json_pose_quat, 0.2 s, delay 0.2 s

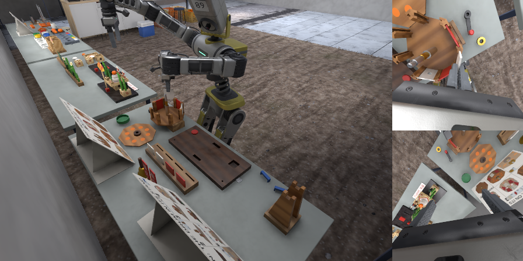R 510 -210 472, 0 0 -100, 34 94 0, 110. L 283 -127 177, 3 -2 -100, -51 -86 0, 4. Base. Camera 623 1008 800, -33 -70 -63, -90 43 -1
{"right": {"position": [0.510, -0.210, 0.472], "rotation": [0.001, -0.174, -0.985, -0.001], "gripper": 0.110}, "left": {"position": [0.283, -0.127, 0.177], "rotation": [0.006, 0.965, -0.263, 0.018], "gripper": 0.004}, "base": [0.000, 0.000, 0.000]}

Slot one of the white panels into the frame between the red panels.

{"left": {"position": [0.282, -0.126, 0.174], "rotation": [0.009, 0.965, -0.262, 0.027], "gripper": 0.000}}
